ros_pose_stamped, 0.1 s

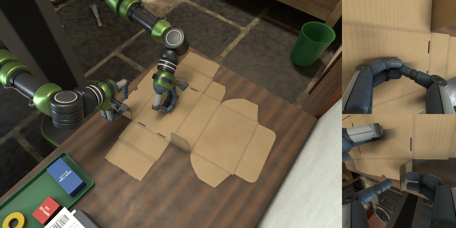R 434 -77 70, 6 44 -90, 3 -90 -44, 26, tips 0 -22 130, 12 21 130, -12 22 131. L 545 3 8, 26 -36 -90, -10 -93 34, 0, tips 0 7 128, 12 -3 130, -12 -1 126. Base. Camera 799 -376 745, -27 44 -86, 85 53 1
right_pose: {position: {x: 0.4341, y: -0.0770, z: 0.0696}, orientation: {x: -0.973, y: -0.009, z: -0.035, w: 0.226}}
right_gripper: {position: 0.0261}
right_thumb: {thumb_x: 0.0000, thumb_y: -0.0220, thumb_z: 0.1296}
right_index: {index_x: 0.0115, index_y: 0.0210, index_z: 0.1303}
right_middle: {middle_x: -0.0115, middle_y: 0.0215, middle_z: 0.1311}
left_pose: {position: {x: 0.5453, y: 0.0029, z: 0.0081}, orientation: {x: 0.973, y: -0.028, z: 0.137, w: 0.181}}
left_gripper: {position: 0.0000}
left_thumb: {thumb_x: 0.0000, thumb_y: 0.0067, thumb_z: 0.1278}
left_index: {index_x: 0.0115, index_y: -0.0031, index_z: 0.1303}
left_middle: {middle_x: -0.0115, middle_y: -0.0010, middle_z: 0.1258}
base: {forward: 0.0000, left: 0.0000, turn_left: 0.000}

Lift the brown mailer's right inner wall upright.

right_pose: {position: {x: 0.4571, y: -0.1279, z: 0.0698}, orientation: {x: -0.988, y: -0.008, z: -0.036, w: 0.151}}
right_gripper: {position: 0.0259}
right_thumb: {thumb_x: 0.0000, thumb_y: -0.0219, thumb_z: 0.1299}
right_index: {index_x: 0.0115, index_y: 0.0208, index_z: 0.1311}
right_middle: {middle_x: -0.0115, middle_y: 0.0214, middle_z: 0.1315}
left_pose: {position: {x: 0.5432, y: 0.0012, z: -0.0042}, orientation: {x: 0.972, y: -0.027, z: 0.137, w: 0.190}}
left_thumb: {thumb_x: 0.0000, thumb_y: 0.0065, thumb_z: 0.1282}
left_index: {index_x: 0.0115, index_y: -0.0035, index_z: 0.1303}
left_middle: {middle_x: -0.0115, middle_y: -0.0067, middle_z: 0.1312}
base: {forward: 0.0001, left: 0.0001, turn_left: 0.000}
